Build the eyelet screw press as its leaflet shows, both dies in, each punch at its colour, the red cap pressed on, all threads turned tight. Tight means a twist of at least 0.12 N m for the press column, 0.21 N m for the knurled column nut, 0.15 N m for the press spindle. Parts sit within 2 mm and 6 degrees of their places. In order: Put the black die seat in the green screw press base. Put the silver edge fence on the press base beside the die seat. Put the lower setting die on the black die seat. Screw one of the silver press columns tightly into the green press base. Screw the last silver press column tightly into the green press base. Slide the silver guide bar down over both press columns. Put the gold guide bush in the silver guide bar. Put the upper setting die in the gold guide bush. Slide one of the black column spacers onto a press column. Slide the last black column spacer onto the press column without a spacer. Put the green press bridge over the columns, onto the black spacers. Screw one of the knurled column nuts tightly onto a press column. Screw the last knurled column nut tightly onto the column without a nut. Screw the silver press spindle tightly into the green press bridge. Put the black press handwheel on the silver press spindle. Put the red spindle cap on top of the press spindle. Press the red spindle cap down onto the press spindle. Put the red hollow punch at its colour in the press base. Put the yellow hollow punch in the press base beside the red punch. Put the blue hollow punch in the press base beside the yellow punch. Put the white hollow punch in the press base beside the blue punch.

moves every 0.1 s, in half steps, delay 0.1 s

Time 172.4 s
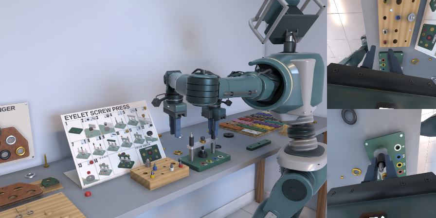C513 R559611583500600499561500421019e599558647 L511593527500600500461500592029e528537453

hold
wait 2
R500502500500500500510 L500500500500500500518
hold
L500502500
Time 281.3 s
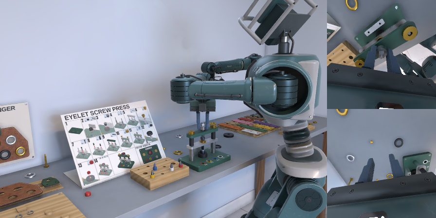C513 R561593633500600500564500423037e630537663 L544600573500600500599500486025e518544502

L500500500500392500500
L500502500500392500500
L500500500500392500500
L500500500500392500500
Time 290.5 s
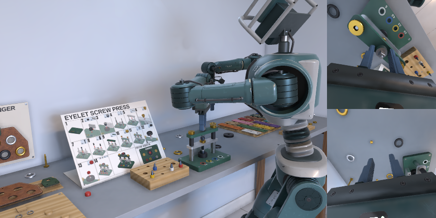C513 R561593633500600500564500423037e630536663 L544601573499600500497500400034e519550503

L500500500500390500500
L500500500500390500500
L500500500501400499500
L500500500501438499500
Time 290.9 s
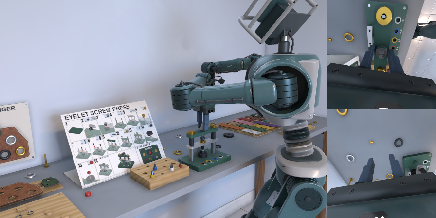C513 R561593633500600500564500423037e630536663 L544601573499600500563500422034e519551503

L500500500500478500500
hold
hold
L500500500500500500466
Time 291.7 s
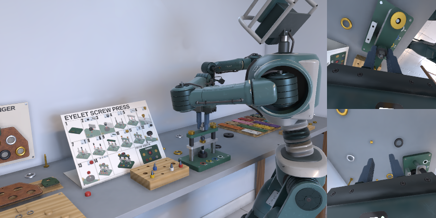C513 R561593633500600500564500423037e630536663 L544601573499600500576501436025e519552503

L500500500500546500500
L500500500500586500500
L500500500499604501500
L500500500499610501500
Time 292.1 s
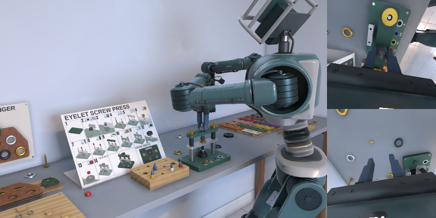C513 R561593633500600500564500423037e630536663 L544601573499600500542500409025e519550503

L500500500499610501500
L500500500500610500500
L500500500500608500500
L500500500499608501500
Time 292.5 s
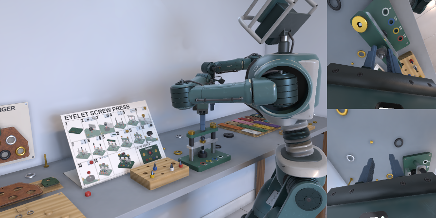C513 R561593633500600500564500423037e630536663 L544601573499600500453500412025e519549502

L500500500499608501500
L500500500499608501500
L500500500499610501500
L500500500499608501500
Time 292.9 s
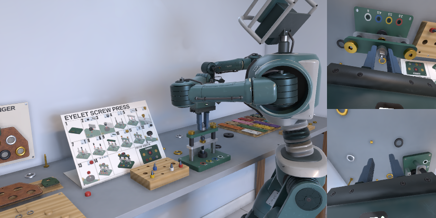C513 R561593633500600500564500423037e630536663 L544601573500600500403500475025e519547502

L500500500500608503500
L500500500500610503500
L500500500499608501500
L500500500499610501500
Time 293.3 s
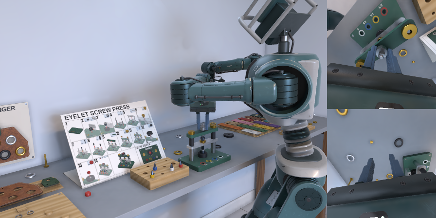C513 R561593633500600500564500423037e630536663 L544601573500600500410500545025e519546503

L500500500500610503500
L500500500500608500500
L500500500500608500500
L500500500500608500500
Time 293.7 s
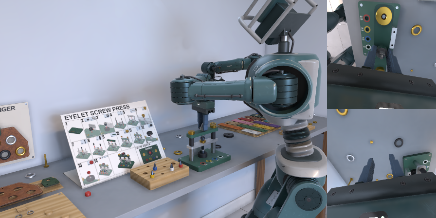C513 R561593634500600500564500423037e630536663 L544601573499600500471500596025e518545503

L500500500500610500500
L500500500500610500500
L500500500499610501500
L500500500499608501500
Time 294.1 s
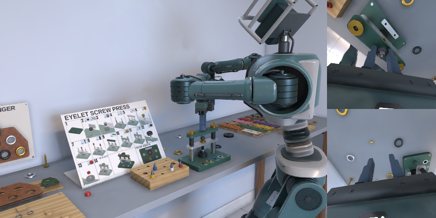C513 R561593633500600500564500423037e630536663 L544601573500600500551500586025e518544503

L500500500500608500500
L500500500500608500500
L500500500499608501500
L500500500499602501500
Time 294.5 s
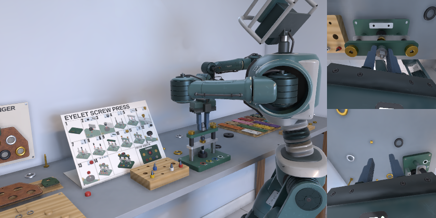C513 R561593633500600500564500423037e630536663 L544601573500600500598500521025e518544503

L500500500500564500500
hold
L500500500501504501500
hold
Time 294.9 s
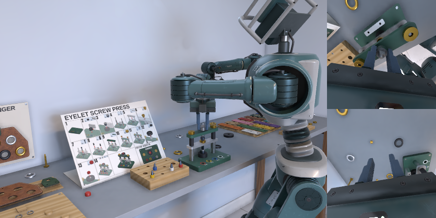C513 R561593633500600500564500423037e630536663 L544601573500600500598500483025e518544503

hold
L500500500500454500510
L500500500500408500509
L500500500500392500500
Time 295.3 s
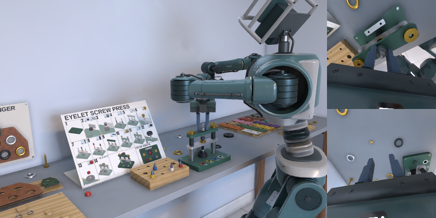C513 R561593633500600500564500423037e630536663 L544601573500600500600500506033e518544503

L500500500500392500500
L500500500500390500500
L500500500500390500500
L500500500500392500500
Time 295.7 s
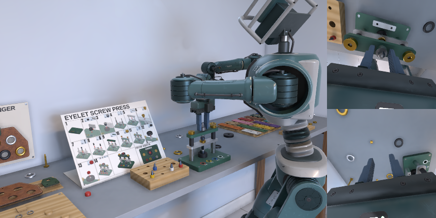C513 R561593633500600500564500423037e630536663 L544601573499600500564500577034e518544503

L500500500500390500500
L500500500500392500500
L500500500501390501500
L499500501503392500500e500514497
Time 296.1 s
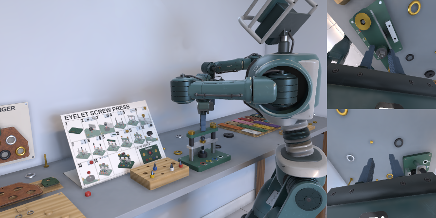C513 R561593633500600500564500423037e630536663 L544601573499600500476500597034e519545503

L499500501501392499500
L500500500500390500500
L501500499500392500500
L500500500500392500500
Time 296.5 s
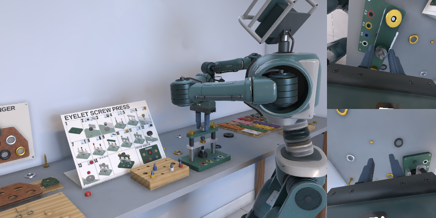C513 R561593633500600500564500423037e630536663 L544601573499600500419499558034e519547503

L499500499500390500500
L500500500501390499500
L500500500503390500500
L500500500500390500500
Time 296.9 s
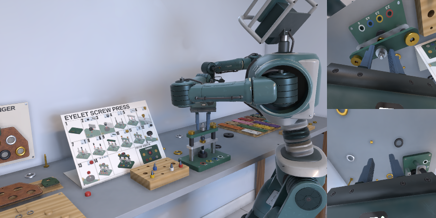C513 R561593633500600500564500423037e630536663 L544601573499600501405499469034e519548502

L500500500500392500500
L501500501500392500500
L500500500500392500500
L500500500500390500500
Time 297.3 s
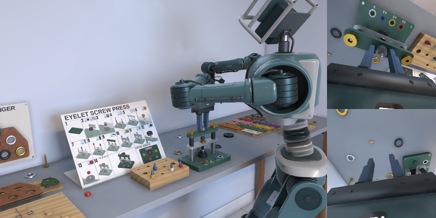C513 R561593633500600500564500423037e630536663 L544601573499600500448500414034e519550503

L500500500501392499500
L500500500501392499500
L500500500500390500500
L500500500500390500500
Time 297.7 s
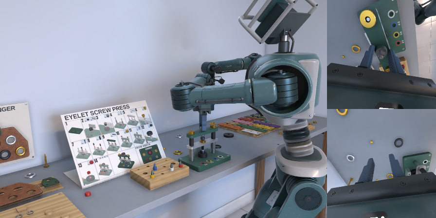C513 R561593633500600500564500423037e630536663 L544601573499600500538500407034e519551503

L500500500500400500500
L500500500500436500500
hold
hold
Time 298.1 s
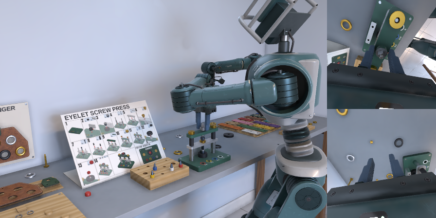C513 R561593633500600500564500423037e630536663 L544601573499600500577501436034e519552503

L500500500500500500500
hold
hold
L500500500500500500466
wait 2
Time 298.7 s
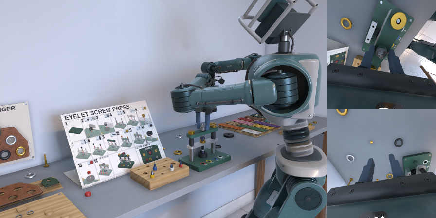C513 R561593633500600500564500423037e630536663 L544601573499600500577501436026e519553503

hold
L500500500500508500500
L500500500500546500500
L500500500500586500500
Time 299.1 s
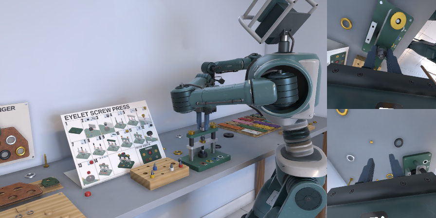C513 R561593633500600500564500423037e630536663 L544601573499600500567501426025e519552503

L500500500500606500500
L500500500500608500500
L500500500499610501500
L500500500499608501500
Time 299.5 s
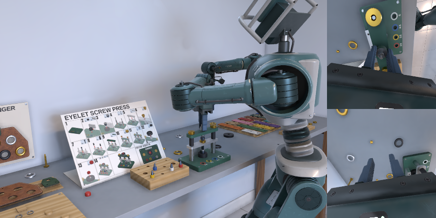C513 R561593633500600500564500423037e630536663 L544601573499600500492500400025e519550502

L499500501499610501500
L499500501499610501500
L500500500499610501500
L500500500499608501500
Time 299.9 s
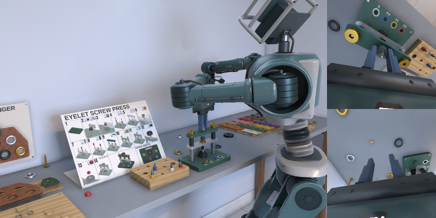C513 R561593633500600500564500423037e630536663 L544601573499600500422500438025e519548502

L499500501499610501500
L499500501499610501500
L499500501499610501500
L500500500499608501500
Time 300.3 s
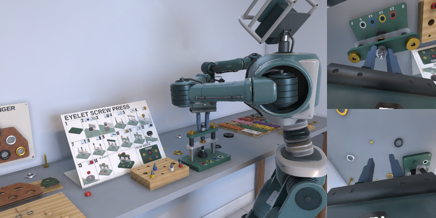C513 R561593633500600500564500423037e630536663 L544601573500600500400500505025e519547503

L500500500500608503500
L500500500501610501500
L500500500500610500500
L500500500500608500500
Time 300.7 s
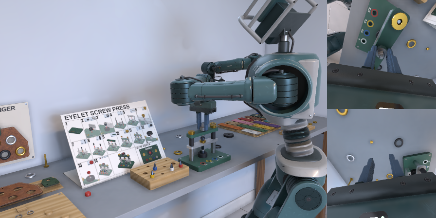C513 R561593634500600500564500423037e630536663 L544601573500600500436500577025e518546503

L500500500500608500500
L500500500499610501500
L500500500501610501500
L500500500500608500500
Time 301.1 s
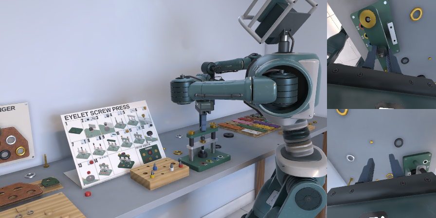C513 R561593633500600500564500423037e630536663 L544602573499600500513500599025e518545502

L500500500499608501500
L500500500500608500500
L500500500499610501500
L500500500499610501500
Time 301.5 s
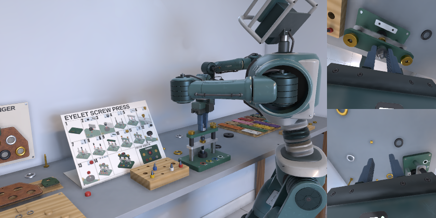C513 R561593633500600500564500423037e630536663 L544602574500600500581500559025e518544503

L500500500500608500500
L500500500499602501500
L500500500499562501500
L500500500500522500500
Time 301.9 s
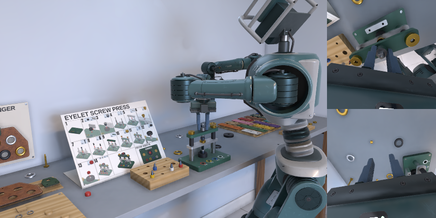C513 R561593633500600500564500423037e630536663 L544602574499600500599500485025e519544503

hold
hold
L499500499500454500510
L499500499500408500509
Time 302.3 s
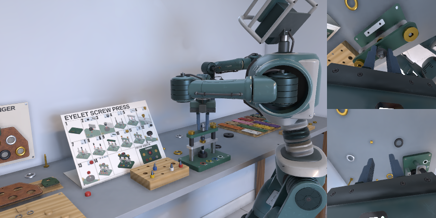C513 R561593633500600500564500423037e630536663 L544602574500600500599500487025e518544503

L500500500500392500500
L501500501500392500500
L500500500500392500500
L500500500500392500500
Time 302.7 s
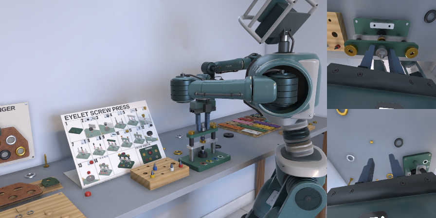C513 R561593633500600500564500423037e630536663 L544602574499600500578501562034e518544503

L500500500501390501500
L500500500501392501500
L500500500501392499500
L500500500501392499500e500510500
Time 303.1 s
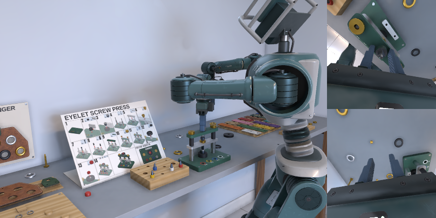C513 R561593633500600500564500423037e630536663 L544602573499600500507500600034e518545503

Re499500499 L499500499500390500500
L500500500500390500500
L500500500501392499500
L500500500501392499500
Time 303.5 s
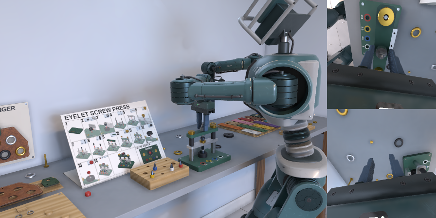C513 R561593633500600500564500423037e630536663 L544602573499600500432499573034e518546502

L499500501500392500500
L501500501500390500500
L500500500500392500500
L500500500500390500500e501514501
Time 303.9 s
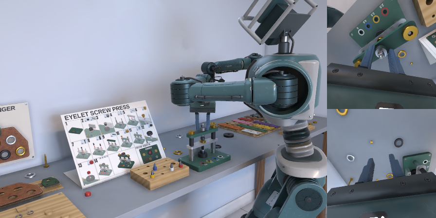C513 R561593633500600500564500423037e630536663 L544602574499600500400499500034e519547503

L500500500500390500500
L500500500500392500500
L500500500500392500500
L500500500500390500500
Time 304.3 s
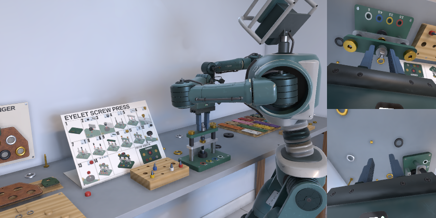C513 R561593633500600500564500423037e630536663 L544602573499600500432499427034e519549503

L500500500500390500500
L500500500503392500500
L500500500503392500500
L500500500500392500500
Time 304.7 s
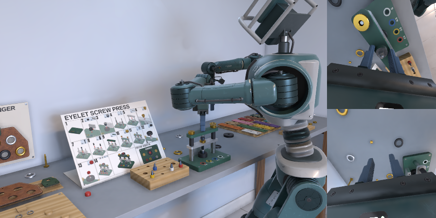C513 R561593633500600500564500423037e630536663 L544602573499600501508501400034e519551502

L500500500499390499500
L500500500500398500500
L500500500500438500500
L501500501500478500500
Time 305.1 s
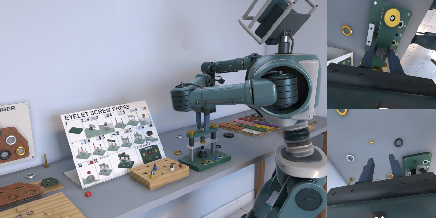C513 R561593633500600500564500423037e630536663 L544602573499600500574501433034e519552503

L500500500
hold
hold
hold
L500500500500500500466
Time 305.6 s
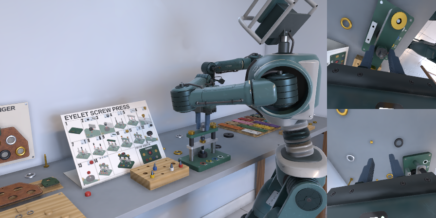C513 R561593633500600500564500423037e630536663 L544602573499600500577501436034e519552503

hold
hold
hold
hold
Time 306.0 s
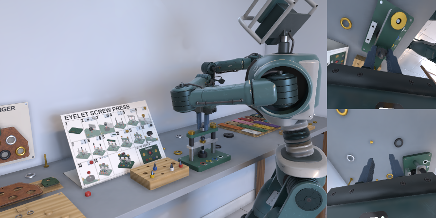C513 R561593633500600500564500423037e630536663 L544602573499600500577501436025e519552503

hold
L500500500500524500500
L500500500500564500500
L500500500500592500500
L500500500500602500500
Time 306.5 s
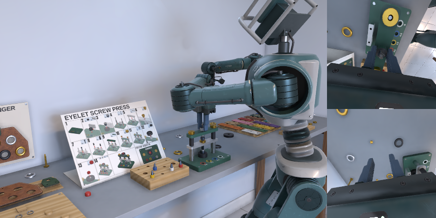C513 R561593633500600500564500423037e630536663 L544602573499600500536500407025e519551503

L500500500500602500500
L500500500499602501500
L500502500499602501500
L500502500499604501500
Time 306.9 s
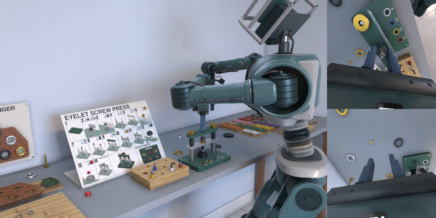C513 R561593633500600500564500423037e630536663 L544602573499600500469500405025e519549502

L500502500499604501500
L500502500499604501500
L500502500499602501500
L500502500499602501500
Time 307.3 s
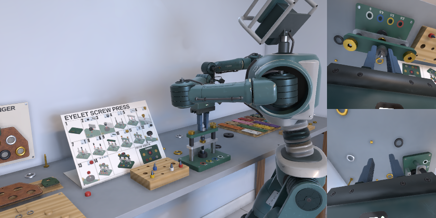C513 R561593633500600500564500423037e630536663 L544602573499600501407500463025e519548502

L500502500499604501500
L500502500499604501500
L500502500499602501500
L500500500499602501500
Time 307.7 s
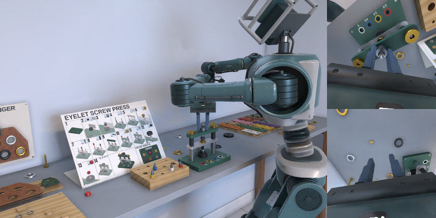C513 R561593633500600500564500423037e630536663 L544602573500600500408500538025e518547502

L500502500499604501500
L500502500500604503500
L500500500501602501500
L500500500500602500500
